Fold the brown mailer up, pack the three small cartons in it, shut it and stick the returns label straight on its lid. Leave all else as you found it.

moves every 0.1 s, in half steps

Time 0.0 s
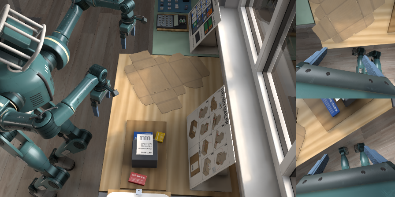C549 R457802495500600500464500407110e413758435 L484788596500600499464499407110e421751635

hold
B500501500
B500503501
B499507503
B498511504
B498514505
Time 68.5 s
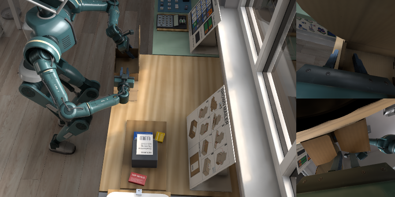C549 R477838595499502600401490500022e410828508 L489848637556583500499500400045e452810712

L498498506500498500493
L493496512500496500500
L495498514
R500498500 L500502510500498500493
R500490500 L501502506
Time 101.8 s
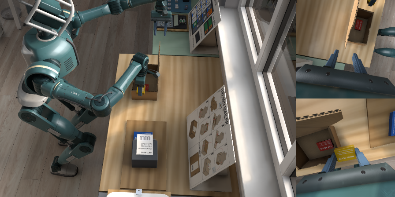C549 R501828547499600500491499400055e458789485 L527796621498593463400500505044e463778663

R514508627501496498500
R515506628501496498500
R516508626501496498500
R516522621500496500500
R514542609
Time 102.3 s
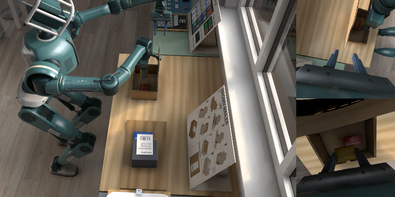C549 R506832580499600499494499400055e465787516 L527796621498593463400500505044e463778663

R510578579503498500500
R507604543
R505594516
R504564505
R502538501
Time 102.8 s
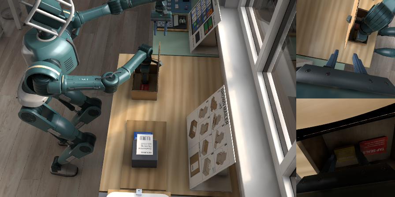C549 R507853589500600500495500400055e463797529 L527796621498593463400500505044e463778663

R502522501501500498513
R500510500
hold
hold
hold
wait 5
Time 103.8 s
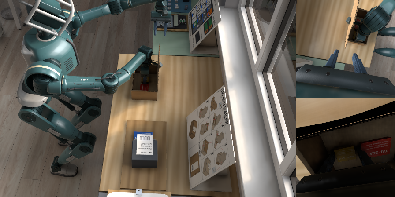C549 R507855589500600501495501400068e463798528 L527796621498593463400500505044e463778663

R502484501
R500464500
R500440497
R499422489497500500504
R496408469499504502500e506462469
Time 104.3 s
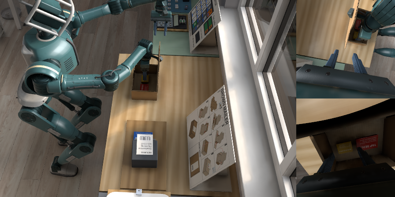C549 R507840588500600500495500400072e464792527 L527796621498593463400500505044e463778663

R492412445500510500509e507470442
R489440416500518500500
R488470395500522500509
R488488385499526502500
R486494383499528502509
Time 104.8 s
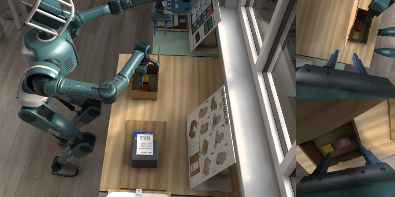C549 R504829562501600500476500403094e464788504 L527796621498593463400500505044e463778663

R485496382499526502500
R485496382499526502508e465488398
R488496382499530502500e457482401
R491496384500534500503
R496498384502546501500
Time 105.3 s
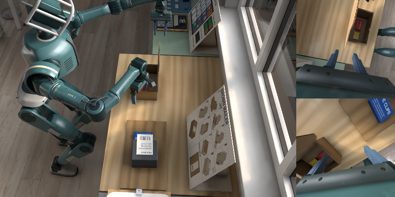C549 R500827531501600500448501414110e453787477 L527796621498593463400500505044e463778663

R502502383500560503500
R508502385499572502500
R512504386499580502500
R514504387499582502500
R514510390500582500500
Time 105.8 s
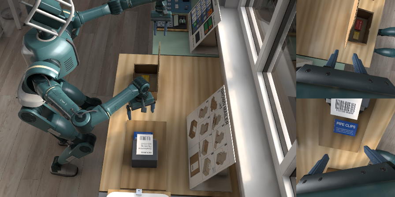C549 R502828499500600500405500469110e441787461 L527796621498593463400500505044e463778663

R513532404500572500500
R510556425500556500500
R506560456497532500500
R501548486
R500528500
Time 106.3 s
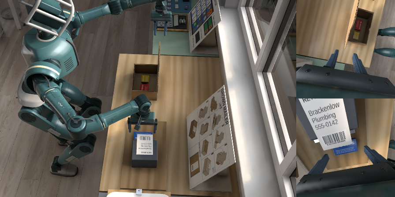C549 R504841486500600500400500504110e435792457 L527796621498593463400500505044e463778663

hold
hold
hold
R500512500
R502524501
R503538500
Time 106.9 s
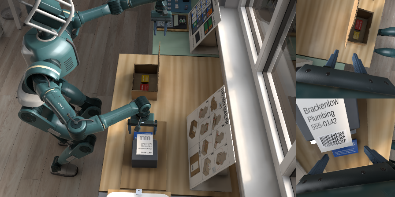C549 R504844486500600500400500503110e435793457 L527796621498593463400500505044e463778663

R503544500
R502540501501500498500
R499530502
R500520500
R500512500
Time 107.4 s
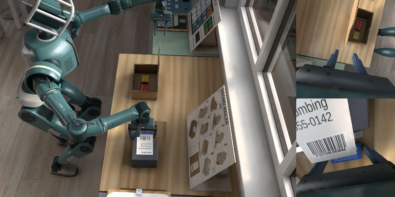C549 R504853486500600500400500503110e435797457 L527796621498593463400500505044e463778663

R500506500
hold
hold
R500498500500500500497
hold
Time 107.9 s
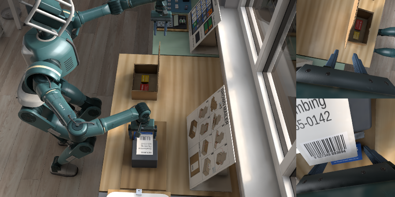C549 R504854486500600500400500503109e435797457 L527796621498593463400500505044e463778663

R500500500500500500497
hold
R500500500500500500497
hold
R500500500500500500497
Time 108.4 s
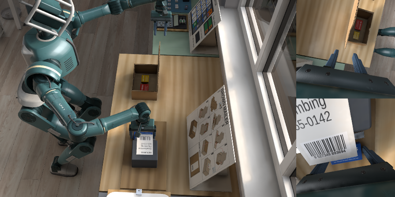C549 R504854486500600500400500503101e435797457 L527796621498593463400500505044e463778663

hold
R500500500500500500497
hold
R500500500500500500497
hold
R500498500500500500497
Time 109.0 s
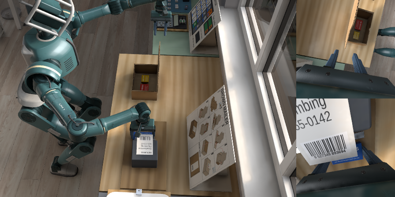C549 R504854486500600500400500503094e435797457 L527796621498593463400500505044e463778663

R500490500
R500478500500500500497
R500460500
R500450500
R502464501
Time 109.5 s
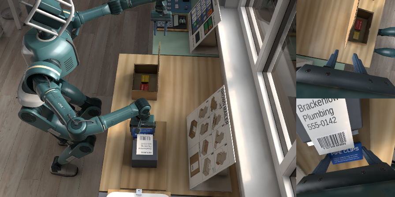C549 R504845486501600500400501503094e435794457 L527796621498593463400500505044e463778663

hold
hold
hold
R500462500
R500424507500494500500
R495418542500468500500
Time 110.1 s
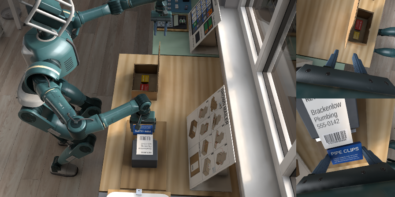C549 R504836486500600500400500502094e436791457 L527796621498593463400500505044e463778663

R490440578499442502500e529470522
R487466601499426502500
R486484613500418500500
R485494617500414500500
R488498617500416500500
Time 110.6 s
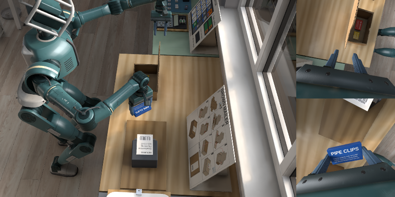C549 R501827513500600500422500438094e445787466 L527796621498593463400500505044e463778663

R492500618502426501500
R500502618502438501500
R507504619501450498500
R512506618501460498500
R517508619500466500500
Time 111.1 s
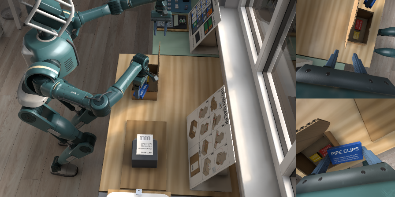C549 R502828546500600500467500406094e458787487 L527796621498593463400500505044e463778663

R517510619500468500500
R516518616501468498500
R514530609503470500500
R512564580503480500500
R509590550501490498500
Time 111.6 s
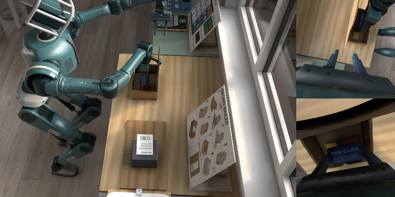C549 R506836575499600500493500400094e465789513 L527796622498593463400500505044e463778663

R504584524
R503560510
R502536501
R500522500500500500514
hold
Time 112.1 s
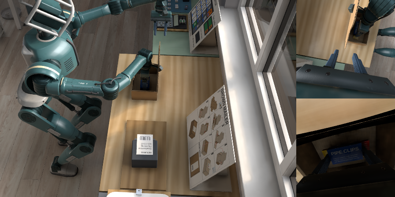C549 R507851578500600500495500400098e464796517 L527796621498593463400500505044e463778663

hold
R501500498
hold
hold
hold
R500484500
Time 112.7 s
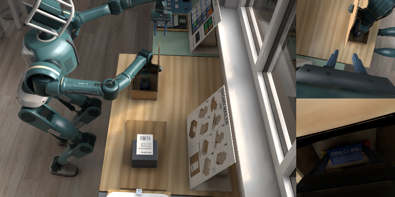C549 R507851578500600500495500400108e464796517 L527796621498593463400500505044e463778663

R500466500
R498440496
R495422486500502500490
R484418462502514504500
R468430437504528511475
